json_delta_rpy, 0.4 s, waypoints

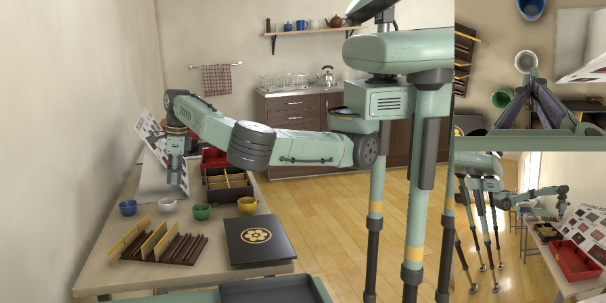R 748 -68 901, 15 2 -99, 13 -99 0, 0. Base. Camera 506 981 1290, 6 -96 -28, -100 -5 -7

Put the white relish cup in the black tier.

{"arm": {"position": {"x": 25.3, "y": 19.4, "z": -23.6}, "rotation": {"roll": -1.5, "pitch": 8.7, "yaw": -0.2}}, "base": {"forward": -0.1, "left": -0.1, "turn_left": 0.0}}
